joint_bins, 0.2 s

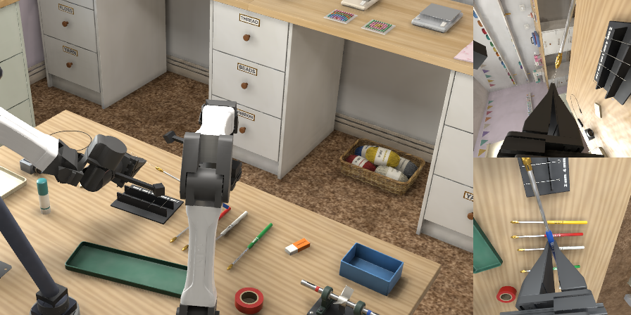R joints 23 24 78 70 87 107, 433 -87 914, 11 10 -99, 99 10 12, 8. L joints 53 -2 133 -11 151 98, 407 53 957, 95 19 -25, -30 28 -91, 0. Camera -815 -812 1978, 74 37 -56, 47 -88 3

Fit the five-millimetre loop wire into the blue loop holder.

128 128 128 128 125 130 0 128 128 128 126 128 123 0
